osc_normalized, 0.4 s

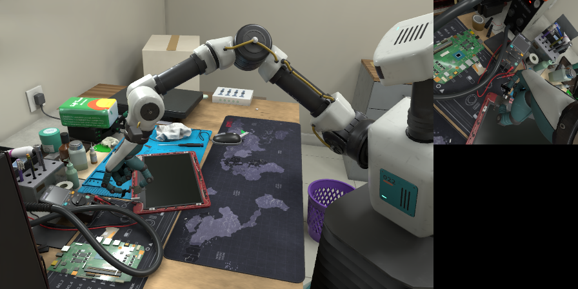R 620 -402 51, -21 23 -95, 84 -46 -29, 29, tips 17 17 107, 17 77 108, 6 44 64, -10 41 57, -22 42 52. Camera 834 280 560, -49 -73 -47, -84 55 3

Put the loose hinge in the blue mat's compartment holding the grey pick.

[-0.119, -0.314, 0.259, 0.091, -0.220, -0.315, 0.72, 0.000, 0.000, 0.000, 0.000, 0.000, 0.000, 0.000, 0.000, 0.000, 0.000, 0.000, 0.000, 0.000, 0.000, 0.000]
